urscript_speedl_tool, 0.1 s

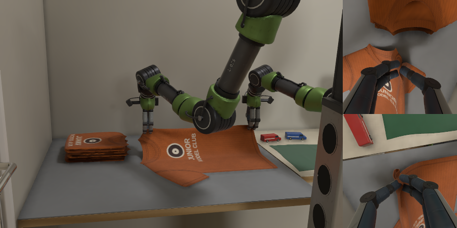R 345 406 1436, 0 100 -1, 11 -1 -99, 0, tips 0 -5 142, 12 7 144, -12 8 145. L -89 405 1355, 0 100 0, -11 0 99, 0, tips 0 8 142, 12 -8 145, -12 -8 144. Base. Camera 1307, 0 24 97, 100 -2 0

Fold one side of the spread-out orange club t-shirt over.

speedl(in_tool([0.000, -0.004, -0.021, 0.00, 0.00, 0.00]), a=5) # right
rq_move(255) # right
set_thumb([0.000, 0.000, 0.000]) # right
set_index([0.000, 0.000, 0.000]) # right
set_middle([0.000, 0.000, 0.000]) # right
speedl(in_tool([0.000, 0.004, -0.020, 0.00, 0.00, 0.00]), a=5) # left
rq_move(255) # left
set_thumb([0.000, 0.000, 0.000]) # left
set_index([0.000, 0.000, 0.000]) # left
set_middle([0.000, 0.000, 0.000]) # left
set_base([0.000, 0.000, 0.00])
